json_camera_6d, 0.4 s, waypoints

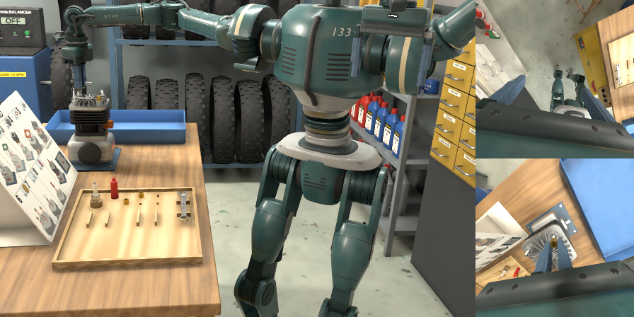R -503 -238 1587, -3 93 36, 21 -35 91, 12. L 278 -155 920, -3 93 36, -86 -21 46, 110. Base. Camera 617, 3 -93 -36
{"right": {"position": [-0.503, -0.238, 1.587], "rotation": [-0.977, -0.103, 0.189, 0.213, -0.347, 0.913], "gripper": 0.012}, "left": {"position": [0.278, -0.155, 0.920], "rotation": [-0.506, 0.295, -0.810, -0.862, -0.211, 0.461], "gripper": 0.110}, "base": [0.000, 0.000, 0.000]}

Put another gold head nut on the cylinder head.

{"right": {"position": [-0.503, -0.228, 1.591], "rotation": [-0.977, -0.104, 0.188, 0.213, -0.347, 0.913], "gripper": 0.000}, "left": {"position": [0.277, -0.155, 0.920], "rotation": [-0.506, 0.295, -0.810, -0.862, -0.211, 0.461], "gripper": 0.110}, "base": [0.000, 0.000, 0.000]}
